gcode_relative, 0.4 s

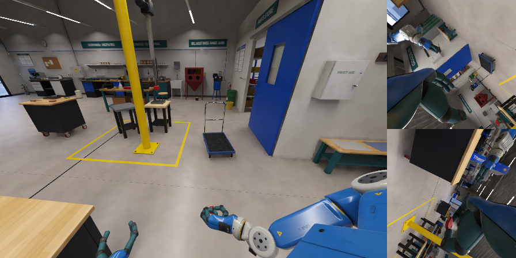R 450 -216 950, 93 -16 -34, 18 98 0, 11, tips 17 27 107, 18 64 108, 6 44 67. L 450 134 990, 100 0 -9, 0 100 0, 59, tips 15 -10 125, 21 -84 126, 4 -84 125. Base. Head -19 26. Camera 137 -29 1498, 85 -29 -44, -32 -95 0

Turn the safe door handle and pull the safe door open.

T1 G91 G1 X0.1 Y-0.3 Z-0.2 A0.0 B0.0 C0.0 S8.5
T2 G91 G1 X0.1 Y-0.4 Z0.0 A0.0 B0.0 C0.0 S59.4
M100 (base) 108.5 -42.3 0.9
